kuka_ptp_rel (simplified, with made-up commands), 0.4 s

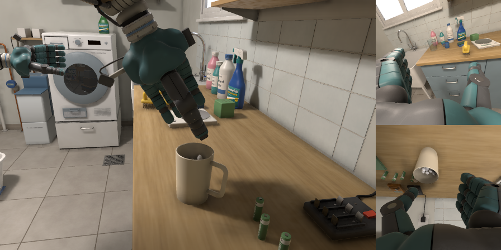R joints -15 74 119 -139 73 162, 405 -573 1077, 37 -34 -86, 68 74 0, 107, tips 0 -68 181, 43 65 183, 14 65 183, -14 65 183, -43 65 183. L joints 3 25 85 110 -34 -11, 619 262 1073, 84 -55 -7, -55 -81 -23, 156, tips 0 97 180, 43 -93 183, 14 -93 183, -14 -93 183, -43 -93 183. Torso joints 707. Camera -14 -841 1247, 78 50 -36, 55 -83 4

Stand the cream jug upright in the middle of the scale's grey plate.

R: PTP_REL {A1 -6.57, A2 6.23, A3 -0.32, A4 1.00, A5 -6.95, A6 5.35}
R: GRIP(110.3)
L: PTP_REL {A1 0.05, A2 0.00, A3 -0.08, A4 0.03, A5 -0.02, A6 -0.03}
